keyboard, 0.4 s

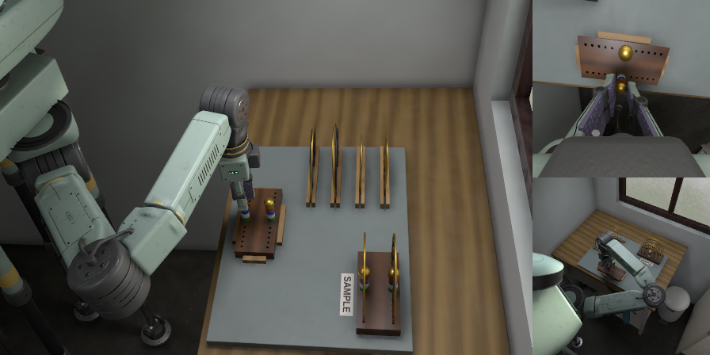R -149 1019 881, 0 100 0, -1 0 -100, 18. Base. Camera 1126, -7 74 67, 100 10 0

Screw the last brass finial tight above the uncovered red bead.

> e48 x7
